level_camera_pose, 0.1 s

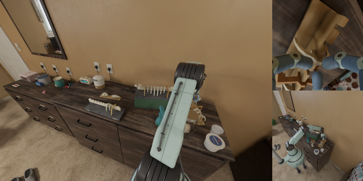R 476 559 639, 30 95 -3, 95 -30 -7, 18, tips 0 -17 133, 15 8 133, -15 9 133. Base. Head -64 36. Camera 1580, 0 59 81, 100 0 0
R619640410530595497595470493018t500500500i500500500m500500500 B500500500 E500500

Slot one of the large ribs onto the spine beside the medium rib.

R619643410530595497595470493008t500505500i497498500m504497500
